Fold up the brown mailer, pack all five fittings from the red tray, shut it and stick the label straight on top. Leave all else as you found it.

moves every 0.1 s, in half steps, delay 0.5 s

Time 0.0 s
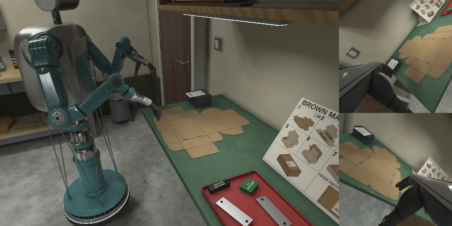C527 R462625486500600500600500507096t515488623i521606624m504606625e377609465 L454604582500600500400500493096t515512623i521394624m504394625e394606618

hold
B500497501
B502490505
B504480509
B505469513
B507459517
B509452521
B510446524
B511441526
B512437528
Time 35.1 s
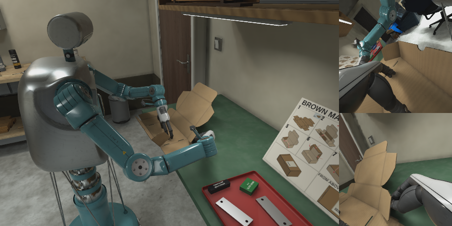C527 R521650480456556570585501553000t513539624i521548625m504549625e461626396 L484657506509600501467502594096t513511623i521395625m503394625e418623569

R475494531492500497500t507538478i497478486m501488493
Ri497480487
Rt507534480
Ri498479487
Rt508533481i497478487
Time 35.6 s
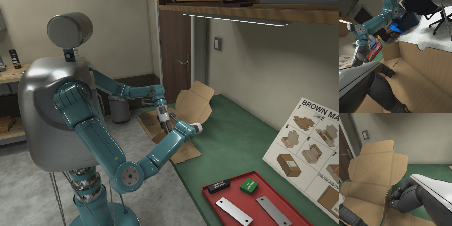C527 R511645485470568567591500541000t513541623i522546624m504548624e456626388 L484657506509600501467502594096t513511623i521395625m503394625e417623569

R497500503t506526486i499484491m500491495
R487504516495500498500t504518490i499489494m500493496
R475510529492500497500t503511495i500493497m500496498
R478512538490500495500t503503498i503498499m501499500
R488512541490500495500t503497500i504502501m500501501
R499514537490500497500t501496500
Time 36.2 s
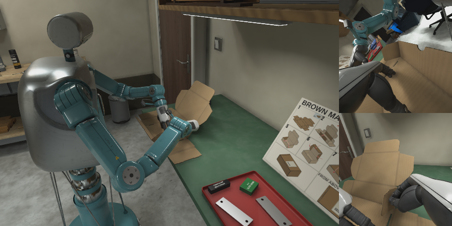C527 R509644488471570566591500541000t512546622i521546624m504549625e456627390 L484657506509600501467502594096t513511623i521395625m503394625e417623569

R503514531493500498500
R505512526
R505510519499500498500t501508497i499495498m501498498
R504508511t503522490i497485492m501493495
Rt506533481i497477487m502488493
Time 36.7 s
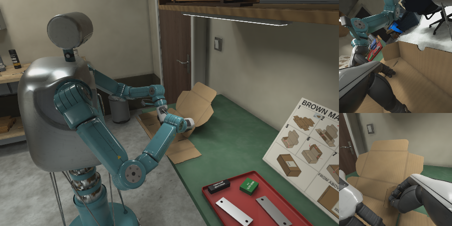C527 R505647495473575561591500541000t513544622i523549625m503550625e457629396 L484657506509600501467502594096t513511623i521395625m503394625e417623569

Rt505524487i500483491m501491495
Rt505516492i503489495m501494497
Rt503508496i504494498m500496498
R504494494t502500499i502500501m501500500
R508482486503500501500t499491503i499508504m501501501
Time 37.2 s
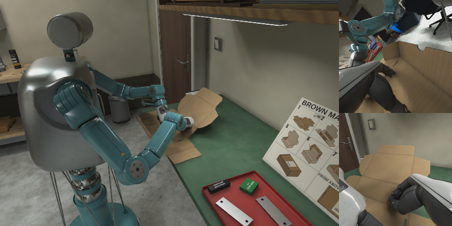C527 R506649500474577559591500541000t512545621i521549624m503549624e458631402 L484657506509600501467502594096t513511623i521395625m503394625e417623569

R509474473505500502500
R506474459510500505500t499493502i500504501
R505478451513500506500
R510484447511500507500
R513484444508500503500t500507497i499495498m500497498
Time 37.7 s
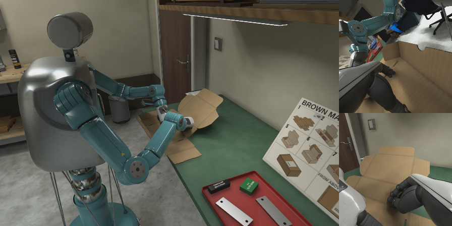C527 R506649500474577559591500541000t514549619i524545623m502550625e458630402 L484657506509600501467502594096t513511623i521395625m503394625e417623569

R513484437t503522491i496484493m501492496
R509482434t505533482i496477487m501488493
R509482434t504523488i499484491m501491495
R508486441t503515492i502490495m498492496
R508488452t503507496i503497499m495494497
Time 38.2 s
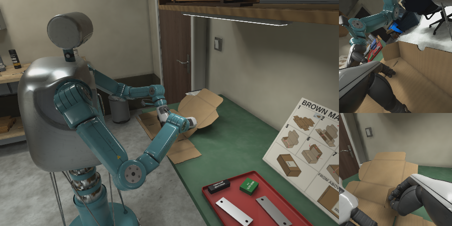C527 R508643490471571565591500541000t513541621i524551626m503551626e457627392 L484657506509600501467502594096t513511623i521395625m503394625e417623569

R506492470t503498500i502505503m501496498
Rt501492503i501510505m502498499
hold
R502502499
Ri499500500
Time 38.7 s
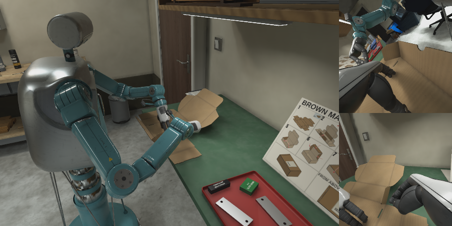C527 R510638472471570566591499540000t510548619i522541621m502553627e453620377 L484657506509600501467502594096t513511623i521395625m503394625e417623569

R504502500498498501500t501514494i498489495m501494497
R511506502486494497500t504528485i497480489m501489493
R520508501472490494500t505533481i496479487m501487492
R529512502458486490500t504523488i498488493m502490494
R535516502451482489500t503515492i500494497m501492496
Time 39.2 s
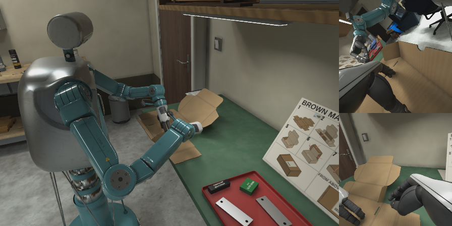C527 R511637470471570566591500541000t512541621i523551626m503551626e453619376 L484657506509600501467502594096t513511623i521395625m503394625e417623569

R539518502446480486500t502507496i502500500m498493497
R539518502441478486500t502499500i504504503m499496499 L496514501
R539520502440478484500t501493502i505507504m501499500 L496504501
R536526504446480486500 L496492501
R527544503458486490500t500495501
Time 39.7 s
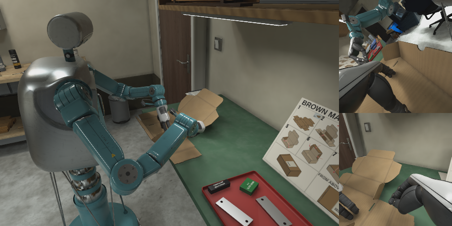C527 R514639469470581550589504546000t511548619i520541621m506553626e460616380 L484657506509600501467502594096t513511623i521395625m503394625e417623569

R515558501471490492500i499501501m500499500 L500494500
R504556499t501514494i498491496m500494497 Lt500501500i500499500m500499500
R497542499t504528486i497482490m501489494
R485524495t505532482i496480488m502487492
R475510490t504522489i499489494m502489494
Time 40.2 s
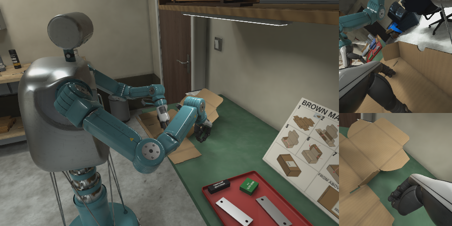C527 R525646468477597495579521557000t511542620i524548625m503552626e476609399 L483656506508600502467501594096t515511623i521395625m504394625e418622569

R466504485t503514493i501495498m502490495
R463504482t502506497i503500501m502493497
R464506484t502499500i504505503m503495499
R469504486t501493502i505508503m502498499
R482496492
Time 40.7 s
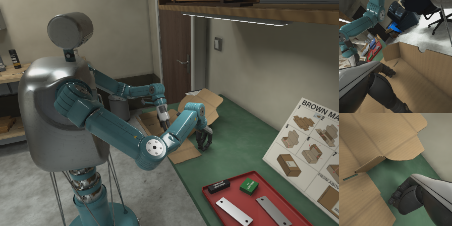C527 R525656467481597486578524557000t510549619i520540621m503553626e475612399 L483655506508600503467500594096t515512623i521396625m504393625e418622569

R494486496
R503468501
R505460502 L500502500
R503472503 L500510500
L499516498
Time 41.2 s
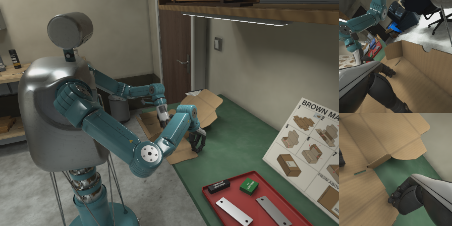C527 R518656464481597486578523558000t510546619i522544624m503552626e472613394 L483655506508600503467500594096t515512623i521396625m504393625e418622569

R500500500 L499518498
L498520501
hold
Li500498499
Lt501499500i500497499
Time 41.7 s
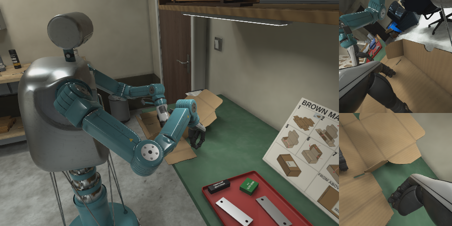C527 R517650463481597486578524557000t510544620i522544623m503552626e473611393 L483656506508600503467500594096t515512623i521396625m504393625e418622569

hold
hold
R495498482t500494502i502508503m500502501 Lm500498501
R487494454t499482503i502520505m500512501 Lt501498501i500501500
R474494426507492497500t499472503i503529504m500524501
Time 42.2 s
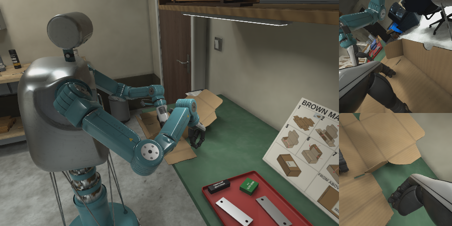C527 R517650464481597486578524557000t510544620i522544623m503552626e473611394 L484657506510600501467502594096t515513623i521396625m504395625e417623569

R460496410521482492500t501474501i500526501m500525499e431460374
R452504418535470485500i500520499 Lt502498501
R451512439544460481500t503493500i498511497m501507499 Lm500497501
R457514461545460483500i498505498m501501500
R470512473539468485500t502500501 Lm501497501
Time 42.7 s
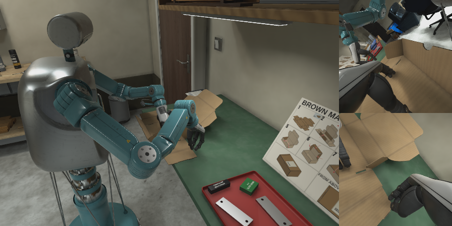C527 R514649455482598488577522559018t509529623i524560628m503564627e469609384 L484657506510600501467503594096t515513623i521395624m504394625e417623569

R478512476534474487500t502501501
R478514476529476487500 Lt502498501
R480514475527476487500m500500499e468500484
R481514477529476487500e459536492 Lm500497500
R480512480530476489500i499500499e451562499
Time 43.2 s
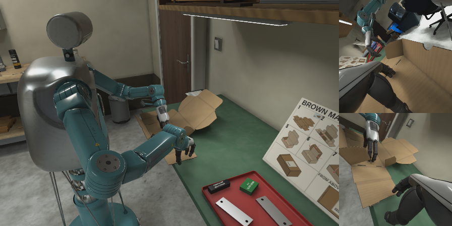C527 R504651442494599515558491581052t512513623i522579626m504580626e452596360 L484657506510600501467503594096t515512623i521395624m504394625e417623569

R476514475535470485500t501501501 Lm500496500
R468520467542462482500
R462530463549458477500
R461538465551456476500
R470560483542462482500
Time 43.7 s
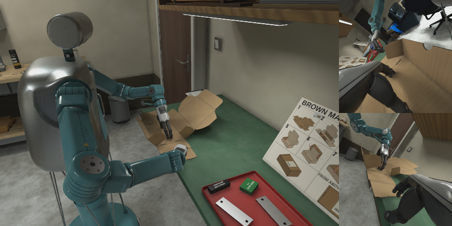C527 R498653437500592540537463585051t514514624i522579626m504580625e443592354 L484657506510600501467503594096t515512623i521395624m504394625e417623569

R486592509524476491500
R493592539507488497500
R494560562
R496512557e503510514
R499472530 Lt501498500
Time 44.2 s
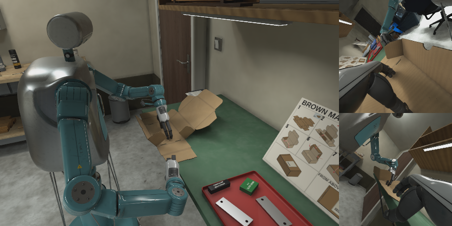C527 R489659430496569572501428569050t515515625i521579625m504580625e431616362 L484657506510600501467502594096t515512623i521395624m504394625e417623569

R502444510496496500500
R503432503493494498500
R506428504491492499500
R504428511491490499500
R504428522493490498500e521464475
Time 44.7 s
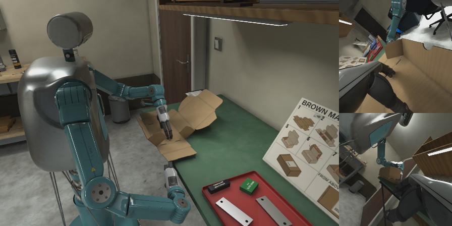C527 R487672440492564576493423564050t515515625i521579625m504580625e436629376 L484657506510600501467502594096t515512623i521395624m504394625e417623569

R505430530491490499500
R507432540489490498500 Lt502497500
R508436550489490498500m500500501
R510444554488490496500 Lt502496501m499496501
R507452559488490496500 Lt502495501
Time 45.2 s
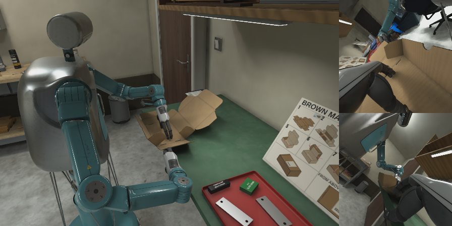C527 R488653443488570570488429569049t515515625i521579625m504579625e438619367 L484657506510600501467502594096t515512623i521395624m504394625e417623569

R504460561488490496500m500501500
R499468560489490498500
R497474559489490498500
R495482555488492496500m500502500
R494490547490494497500 Lm500497500
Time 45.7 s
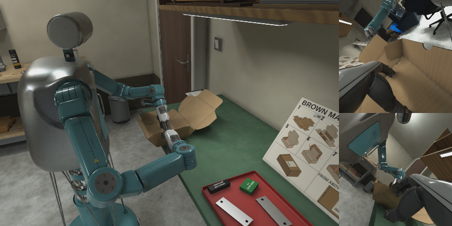C527 R489638456484578560479437575049t515515625i521579625m504578626e448614368 L483657506510600501467502594096t515512622i521395624m504394626e417623569

R493496539
R495498526m499502499
R498500511 Lm500497499
R505502490502500499500e498492490
R510506464504502500500
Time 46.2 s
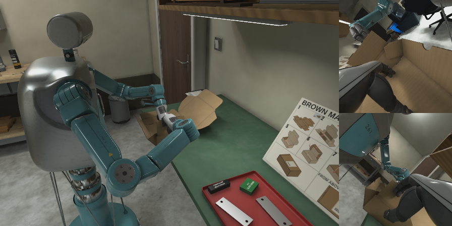C527 R488632469482584551471446579049t515515625i521579625m504579626e457614375 L483657506510600501467502594096t516511622i521395624m504393626e417623569

R512514442508506503500 Lt501496501
R511524427512510504500m500500501
R508538420517512504500m501499501
R504550419517512506500 Lm500498501
R499560423517512506500 L500508500
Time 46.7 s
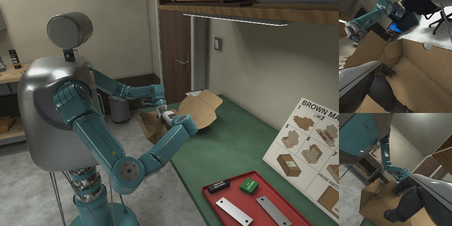C527 R487631472481584551471446579050t515515625i521579625m503581625e460615378 L484657506509600502467502594096t516511622i521395624m504393625e417623569

R494566434515512505500 L500490500
R493554453511510502500 L499482498
R494528479 L499484498t499502500m500501500
R498508494 L500494500t499504500m500502500
Lt499504500m500502500
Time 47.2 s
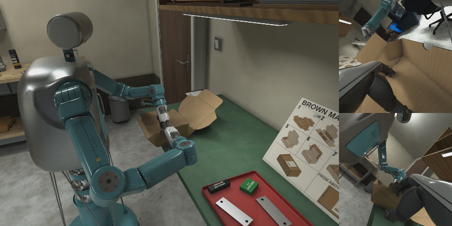C527 R489640453484576563481435574050t515515625i521579625m504580626e448614368 L483657506509600502467502594096t516511622i521395624m504393625e417623569

L500500500
R501496497t501497500i500503501m500502500 L500496500m500504500
R505474485t501491500i500508501m500508500e506480487 L499476503t500496501i500502501m500506500
R511448472t500486500i500513500m500513500e508462476 L497454508496498501500
R517422466495500498500t500488500i500511500m500512500e511446468 L485452534488486507500i500502501m500505500
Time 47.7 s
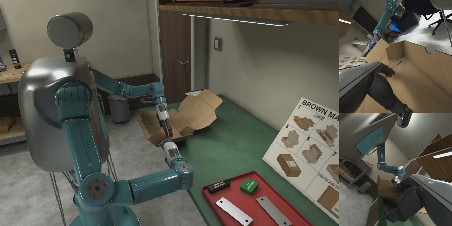C527 R488648445486571569486430570050t515515625i521579625m504580626e440617366 L483654506508600503467500594096t516511623i521395624m504393625e418622569

R517408478488498496500i500507499e518436470 L468462563478474510500t500494501i500503501m500505500
R510414533470494488500 L458476587470464516500i500506501m500505500
R503430587452492482500e567468518 L453484597466460517500t500495500i500505500m500505500
R498444614445490478500e588512558 L452490599464460518500t499497500i500504500m500505500
R497448621445492478500e607540603 L451490598464462518500t499497500i500503500m500505500
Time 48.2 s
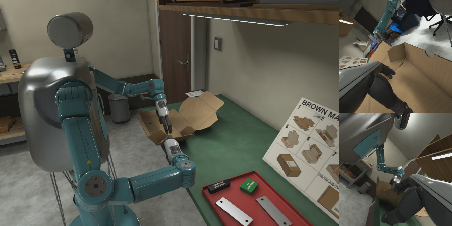C527 R489641441486572568486430570071t515504625i521590626m504590626e440613363 L483648507507600501466502594096t516508624i521396625m504399625e419620570

R496456625447494477500e621526632 L451492596464460518500t500497500i500504500m500505500
R495466628451494478500e618498648 L448494595464460518500t500497500i500504500m500505500
R488492626461494483500 L446498584464458518500t500497500i500503500m500505500
R481522620474496488500 L447504569462458519500t500497500i500504500m500505500e391486511
R478550611 L447516546462458519500t500497500m500505500
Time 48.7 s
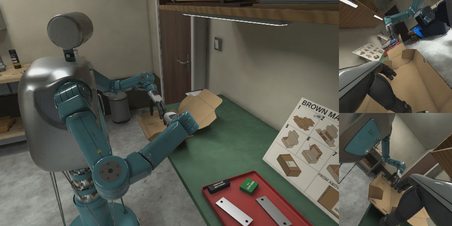C527 R491623455494592538472462588080t515499625i521594625m504594626e454603364 L471642529498596473436519574082t515502625i521403626m504407625e398621586

R475566604497500499500 L446526527462458519500i500504500m500505500
R474574600 L446534510462458519500t500497500i500504500m500505500
R473576598 L445538502462458519500i500504500m500505500
R477584586 L445538497462458519500t500497500i500504500m500505500
R481594569 L445538497464458518500t500497500i500504500m500505500
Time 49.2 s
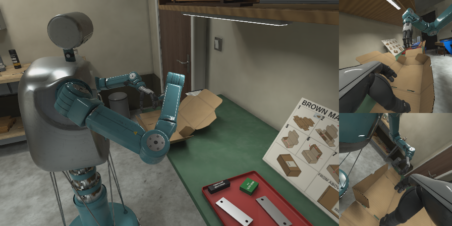C527 R488623489508600503465500594080t515499625i521595625m504594626e480607405 L456641550501580439409526533069t515496625i521410626m504415625e364618594

R488596543 L450534498466462517500t500497500i500504500m500505500
R496590517 L456530495470466516500t500497500i500504500m500505500
R501572502 L466524496477474513500t500497500i500505500m500505500
R499550498502500499500 L475518497484480508500t500496500i500505500m500505500
R499526498 L485510499491490504500t500496500i500505500m500505500
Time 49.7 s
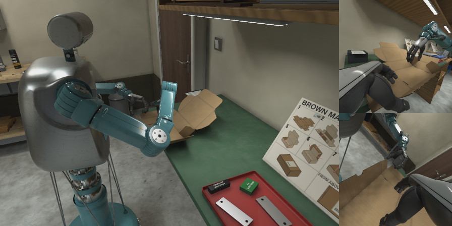C527 R482641510508600502465501594080t515499625i521595625m504594626e477614420 L444648550515559421402516492060t515493625i521415626m504422625e344617587

Rt500501500 Lt500496500i500506500m500505500
L503502501499500503500t500495500i500506500m500505500
Rt500502500m500502500 Lt500495500i500506500m500505500
Lt500494500i500506500m500505500
Lt500494500i500506500m500505500
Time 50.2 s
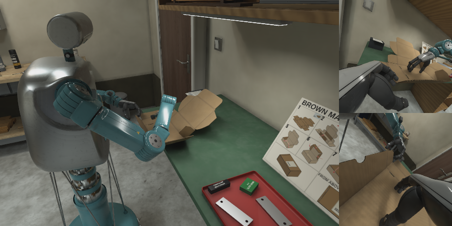C527 R481656515508600504465499594080t515498625i521594625m504593625e472621423 L435654549531543415406501466047t515488625i521422626m504430625e329617575

Rm500502500 Lt500494500i500506500m500506500
Rt500503500i501501501 Lt500493500i500506500m500506500
Lt500493500i500506500m500506500
L503500503t500493500i500506500m500506500
Rm500499500 Lt500493500i500507500m500505500
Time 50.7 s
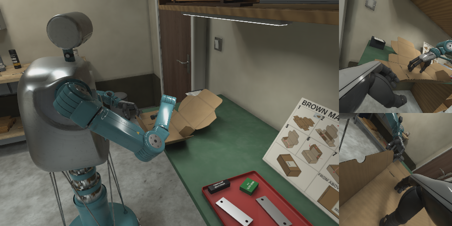C527 R481656515508600504465499594081t515498624i521594625m504594625e472621423 L435654549531543415406499465030t515480625i521433626m504439626e328617574

Rt500503501 Lt500493499i500507499
Lt500493499i500507499
Rt500504501 Lt500494500i500505500
Ri501501499 L505502492
L512502474t500495500
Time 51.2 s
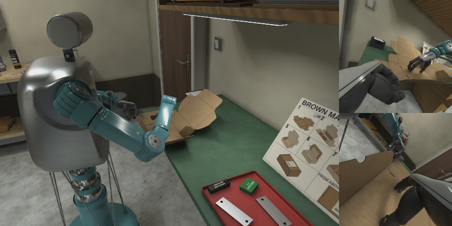C527 R481656514508600505465499594081t515498624i521594626m504595625e472621423 L435654549531543415406499465012t515471625i521441626m504447626e328617575

L517502459t500494500
L519504450t500496499i500503499m500502499
L526500462502500499500t501486494i499511495m500505497
L536496495507500502500t502483493i499512495m500506497
Rt500505500 L542488516512500504500t502486495i499510496m500504498
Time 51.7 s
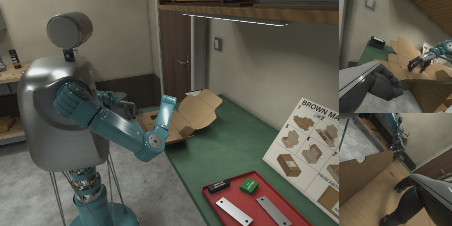C527 R481656514508600504465499594081t515498624i521594625m504594625e472621423 L435654548531543415406499465000t515462625i521449626m504449626e329617575

L545478517517500506500t501496499i500504499m500501500
Rt500505501 L545470506523502509500t501499499i501502499m500499500
L546468497525500510500i501502499m500499500
Ri500500501 L545472489524498508500t500498499
L543474479520498507500i500499500
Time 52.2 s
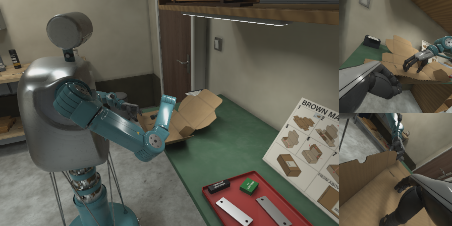C527 R481656514508600504465499594081t515498624i521594625m504594625e472621423 L442654541531546416406500466000t515458624i521450625m504452624e334618579

Rt500505501 L538480471515498507500
L533484462512500504500
Rt500504500i500501500 L524490457512500504500
Rt500507500i500497500m500498500 L517496455510500505500
Rt500513501i500493501m500496500 L511502455510500505500
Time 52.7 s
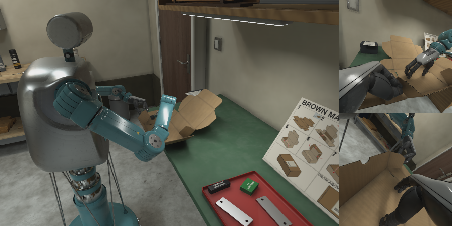C527 R481656514508600504465499594080t515499625i521594625m504594625e472621423 L453647541526563427406500466000t514462624i521453625m504451624e345621584

Rt501517501i500490501m500495500 L505506456510502505500
Rt501513501i500492501m500498500 L501510457508502503500
Rt501509501i500494500m500501500 L497514465505502502500t501497498i501498500
Rt501506500i500496500 L496514472501504502500
Rt501505500i500497500m500502500 L494514479t501497499
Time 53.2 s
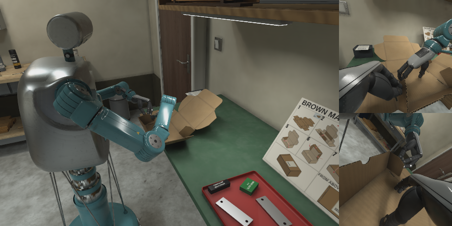C527 R481656514508600504465499594080t515499624i521594626m504593625e472621423 L459645531524572435406500465000t513461624i521452625m504451624e358632577

Rt500504500m500502500 L494510485i500498500
Rt500503501i500498501
Rt500502501m500502500 L499504498
Ri500499500
hold
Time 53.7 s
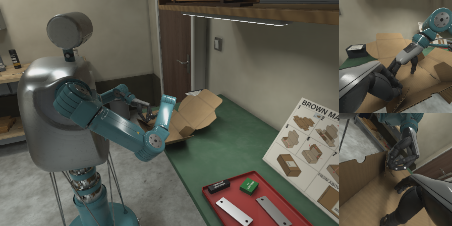C527 R481656515508600504465499594078t515500624i521594625m504591625e472621423 L459647521521576438405499468000t514461623i522452625m504451624e362637570

hold
hold
Rt501502500 Li501498500
hold
Rt501501500 Li500497500
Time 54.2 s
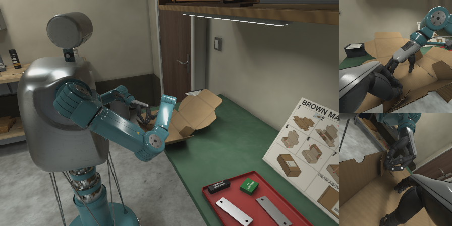C527 R481656515508600504465499594079t514499625i521593625m504593625e472621423 L458648520521576438405499468000t514461624i521452625m504451624e361638569

L503502501i500497500
Lt500497499
Ri501500500
L503500501
L509494512500498500500
L517484523502496499500
L519480538497496499500
L515480546492498497500
L509484552490498495500
L503488554488500496500
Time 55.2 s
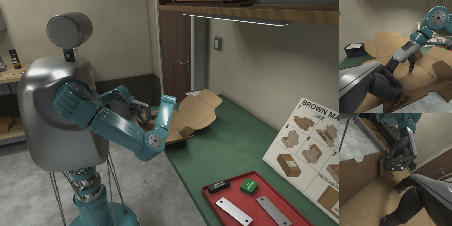C527 R481656515508600504465499594079t515499624i521594625m504594625e472621423 L458648520521576438405499468000t514461624i521452625m504451624e362638569

L507500564481510496500e480440572
L515510573477520496500e493426584
L524516587474524495500e509450557
L528516592470524494500e526496512
L528516592468526495500e547522489
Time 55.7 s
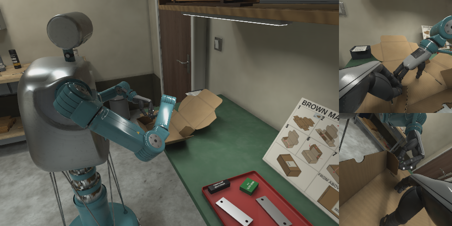C527 R481656515508600504465499594079t515499624i521594625m504594625e472621423 L461643531524572435406500465000t514461624i521452625m504451624e361632578

L543518586472526494500
L571522580478520493500t501497499
L594528567486512497500
L605532552
L605530535
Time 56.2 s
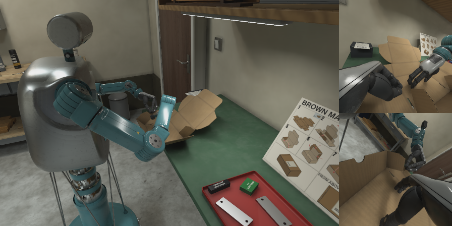C527 R481656515508600504465499594079t515499624i521594625m504594625e472621423 L465646551513555417401498483000t514461624i521452625m504451624e365625588

L596528517
L583526499
L554518469
L522510445
L478506453507494502500
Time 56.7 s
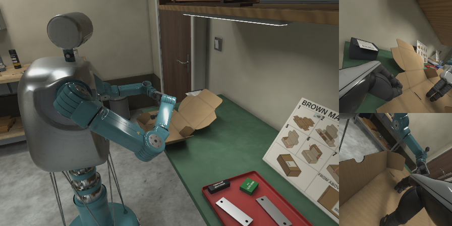C527 R481656515508600504465499594079t515499624i521594625m504594625e472621423 L483650567503541409400500496000t514461624i521452625m504451624e392626584

L448500475511488500500
L442486488518478502500e376528534
L455470483521472505500
L468460472524470506500
L473462463523470504500
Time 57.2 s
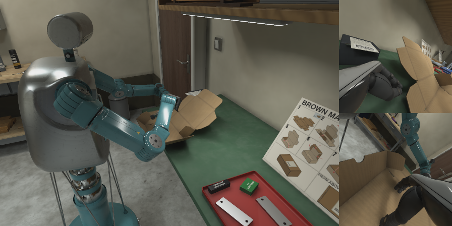C527 R481656515508600504465499594079t515499624i521594625m504594625e472621423 L500654563503542409400500496000t514461624i521452625m504451624e411621578

L483466455520478503500i500498500
L490472450517486504500
L500480449512494504500t502484494i499507496m500504498
L505488451510498505500t504470486i498516491m501509495
L507494467t506462478i498522486m501512493
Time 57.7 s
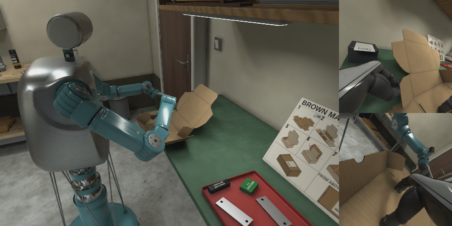C527 R481656515508600504465499594079t515499624i521594625m504594625e472621423 L489650558518557420403499477000t514461624i521452625m504451624e385626585

Lt507464479
L502502499t507467480
Li498522487
Lt506473485i499518490m500510494
L499504492503500501500t505481490i500513494m500507496
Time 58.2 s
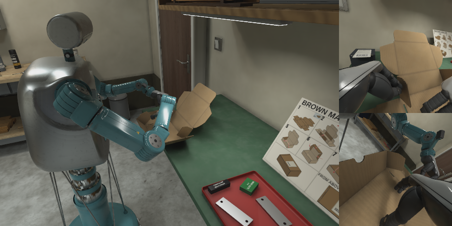C527 R481656515508600504465499594079t515499624i521594625m504594625e472621423 L487644545525570433406500465000t513457622i521453625m505452624e382627585

L493510471507500502500t504488494i500508497m500504498
L498514456510500503500t503496498i503503499m501501500
L511516455510500505500t503503500i505499501m500499501
L523514466510500505500t501504500
L527516475508500503500i501498501
